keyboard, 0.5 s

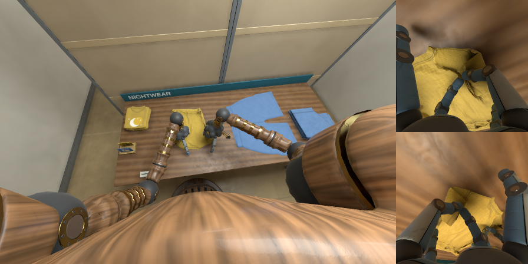R 85 912 420, -20 98 -3, -97 -21 -10, 0, tips 0 -12 176, 115 0 177, -1 6 173, -116 0 177. L -130 950 422, -1 100 0, -91 -1 -41, 0, tips 0 13 171, 141 0 162, 0 -7 168, -139 0 163. Base. Camera 970, 0 89 45, 100 0 0

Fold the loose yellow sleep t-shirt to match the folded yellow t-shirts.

L> a4 s2 x1 thumb 0 -6 -1 index -11 0 7 middle 0 5 -1 ring 12 0 8
